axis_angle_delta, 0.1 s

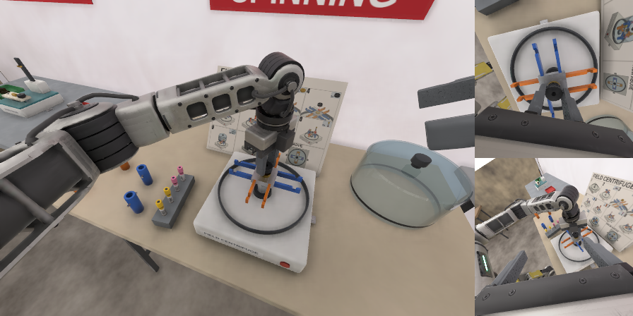R 270 -187 401, 45 71 -54, 77 -62 -16, 110. L 436 -78 162, 0 0 -100, 69 -73 0, 30. Base. Head -1 44. Camera 122 -2 487, 73 -2 -69, -2 -100 0

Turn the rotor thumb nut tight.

right position: 0.0 0.0 0.0
left position: 0.1 0.0 0.0; rotation: 0.00 0.00 -1.00 27.0; gripper: 0.0
base: 0.0 0.0 0.0
head: 0.1 -0.1
